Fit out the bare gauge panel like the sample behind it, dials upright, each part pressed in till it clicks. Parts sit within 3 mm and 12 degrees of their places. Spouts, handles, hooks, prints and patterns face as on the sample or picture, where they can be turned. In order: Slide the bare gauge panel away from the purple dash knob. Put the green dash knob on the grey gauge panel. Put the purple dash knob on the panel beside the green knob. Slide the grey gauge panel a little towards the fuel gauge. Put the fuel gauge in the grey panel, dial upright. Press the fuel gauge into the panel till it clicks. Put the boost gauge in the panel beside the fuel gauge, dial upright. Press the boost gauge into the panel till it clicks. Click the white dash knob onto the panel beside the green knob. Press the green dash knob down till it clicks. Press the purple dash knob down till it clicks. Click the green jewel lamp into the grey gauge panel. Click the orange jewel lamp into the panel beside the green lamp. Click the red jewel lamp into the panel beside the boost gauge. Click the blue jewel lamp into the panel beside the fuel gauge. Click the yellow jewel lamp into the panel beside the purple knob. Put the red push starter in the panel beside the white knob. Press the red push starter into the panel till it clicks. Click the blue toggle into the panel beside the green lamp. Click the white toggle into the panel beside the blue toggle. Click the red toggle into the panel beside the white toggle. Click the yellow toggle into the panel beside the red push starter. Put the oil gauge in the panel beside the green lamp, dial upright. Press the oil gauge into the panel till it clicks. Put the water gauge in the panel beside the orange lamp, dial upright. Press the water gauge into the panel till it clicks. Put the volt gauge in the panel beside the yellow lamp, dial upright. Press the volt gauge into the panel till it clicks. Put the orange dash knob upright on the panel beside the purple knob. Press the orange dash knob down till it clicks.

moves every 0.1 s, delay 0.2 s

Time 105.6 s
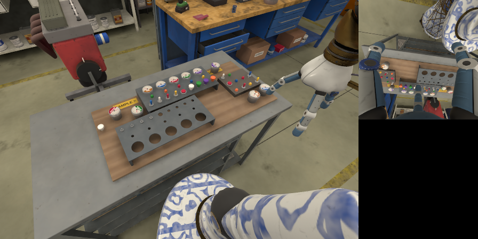C553 R583581328500600500401500484142t500418647i571541647m429541647e552528253

hold
R497498509500505500500
R493495523500513500500
R488495538500521500500
R484497548500528500500
R483503553500532500500
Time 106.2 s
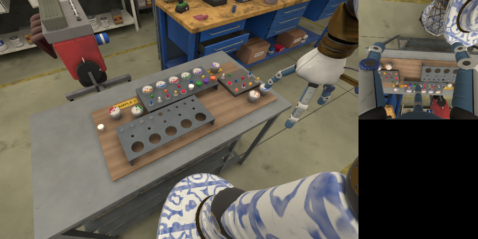C553 R580580337500600500400500502142t500418647i571541647m429541647e548526263

R483511553500533500500
R486523545500533500500
R489536536501533500500
R491547527501533501500
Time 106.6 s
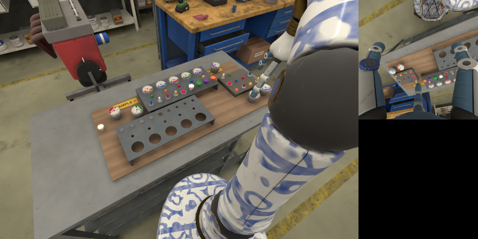C553 R573585359501600499413501549142t500418647i571541647m429541647e538527286

R494553519501533501500
R496555512501533500500
R498556507501534499500e488508520
R499553503501531500500
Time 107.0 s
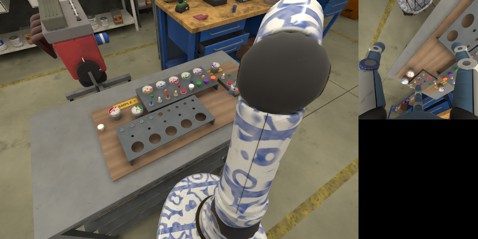C553 R570609369500600499452500588142t500418647i571541647m429541647e534530297

R499546501501526500500
R500530500500518500500
R500514500
hold
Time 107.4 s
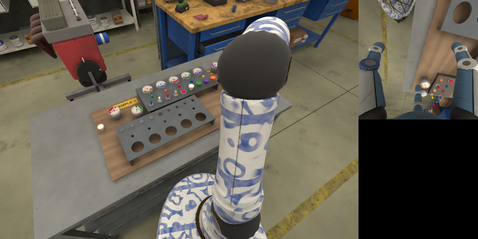C553 R569626369500600499484500599142t500418647i571541647m429541647e530534305

R500500499
hold
hold
hold
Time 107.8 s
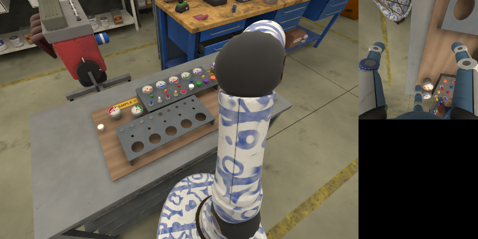C553 R569627369500600500483500599142t500418647i571541647m429541647e529534305

B499502504
B496509513
B491517526
B487525539
B484531549
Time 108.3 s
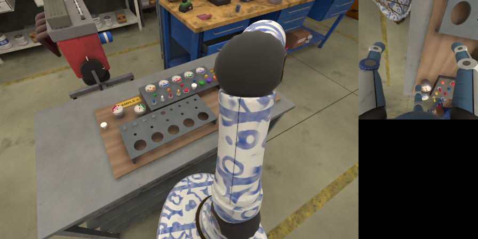C553 R569627369500600500483500599142t500418647i571541647m429541647e529534305

B482535555
B480538558
B480538559
B481535555
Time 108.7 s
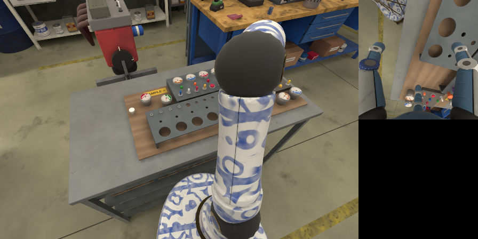C553 R569626369500600500483500599142t500418647i571541647m429541647e533534307

B484530548
B487525538
B491517527
B495509515
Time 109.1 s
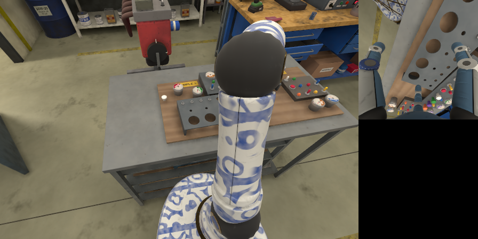C553 R569626369500600500483500599142t500418647i571541647m429541647e530534305

hold
hold
hold
hold
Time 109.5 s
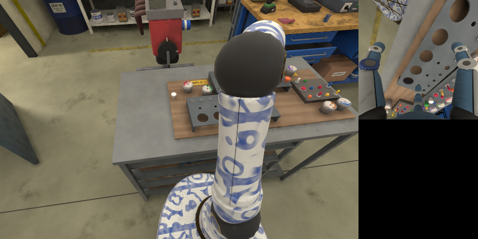C553 R569627369500600500483500599142t500418647i571541647m429541647e529534305

R503501498497500499500
R506506496493500499500
R505521498489501498500
R503535500486501498500
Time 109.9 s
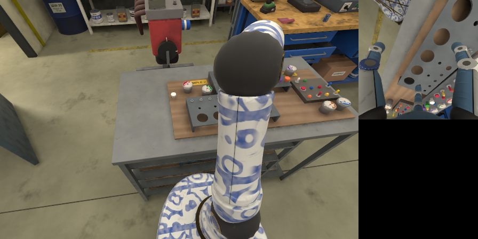C553 R571629368501600493483507598142t500418647i571541647m429541647e529535308

R501537501487500498500
R501530500491500499500
R499518500496500499500
R500508500
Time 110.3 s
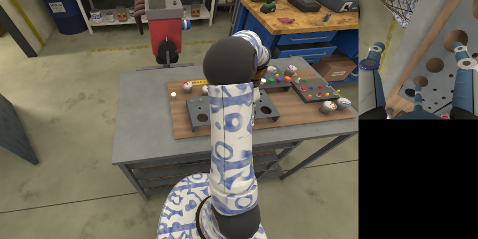C553 R571642368504597477484523596142t500418647i571541647m429541647e527545322

R499502500500500500500
R500500500
hold
hold
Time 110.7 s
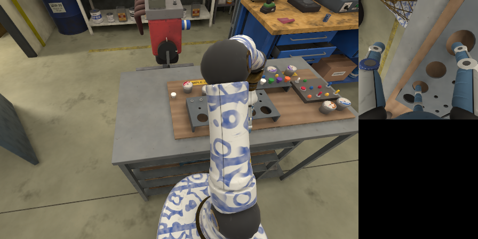C553 R571644368504597476485524596142t500418647i571541647m429541647e527546324

R499505500
R499510499
R500511498
R500507496
R501504493
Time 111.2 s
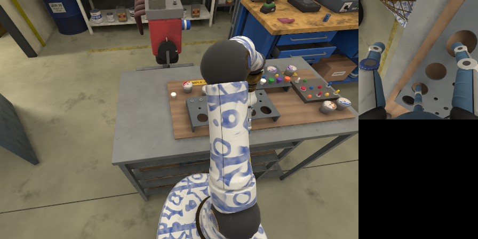C553 R571647367504597476485524596142t500418647i571541647m429541647e527547325

R501502491
R502500489
R502499489
R502499488
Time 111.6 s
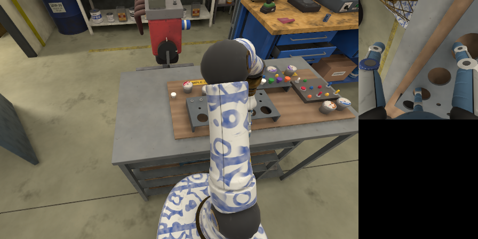C553 R572648364504597476484524596142t500418647i571542646m429543646e527546323

R502500487i500496501m501495501e497497496
R502500486i499494502
R502500484i497493503m503492503
R503500483i497490503m503489504
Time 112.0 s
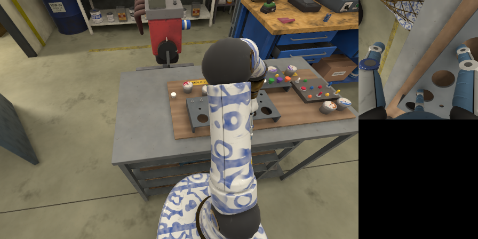C553 R572648361504597477484523596142t500418647i572549644m428550644e526544321

R502499482i497486504m503485505
R502499481i496482505m504481506
R503500480498501500500i496480506m505479507
R503500481i496478506m505477507
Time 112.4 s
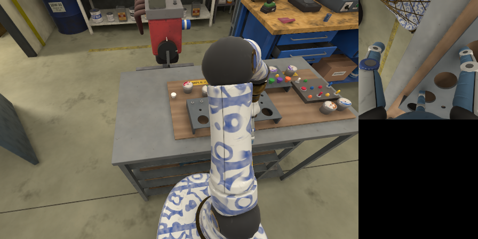C553 R573648357504597477484523596142t500418647i571554643m428554643e527542318

R503500481i496477506m506476507
R503499480i495475506m506474507
R503499481i495474507m507473507
R503499483i495474506m507473506
